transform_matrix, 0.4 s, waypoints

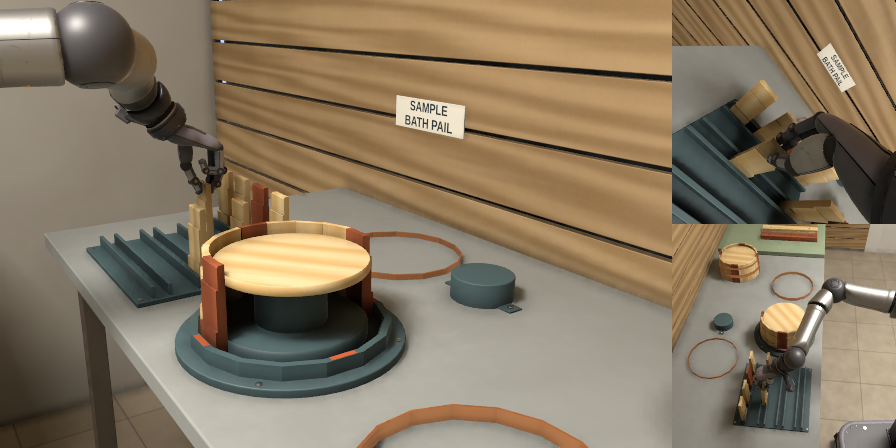R 594 -11 106, 7 -1 -100, 99 -12 7, 4, tips 13 30 105, 20 48 106, 6 47 106, -8 34 54. Base. Camera 50 -1004 380, 61 73 -29, 77 -64 0
matrix: 0.122 0.990 0.066 0.594 0.993 -0.122 -0.005 -0.011 0.003 0.067 -0.998 0.106; gripper: 0.004; thumb: 0.013 0.030 0.105; index: 0.020 0.048 0.106; middle: 0.006 0.047 0.106; ring: -0.008 0.034 0.054
base: 0.000 0.000 0.000

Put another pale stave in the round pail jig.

matrix: 0.128 0.990 0.063 0.593 0.992 -0.128 -0.003 -0.011 0.005 0.063 -0.998 0.112; gripper: 0.000; thumb: 0.014 0.042 0.100; index: 0.019 0.041 0.104; middle: 0.005 0.040 0.103; ring: -0.008 0.034 0.050
base: 0.000 0.000 -0.001
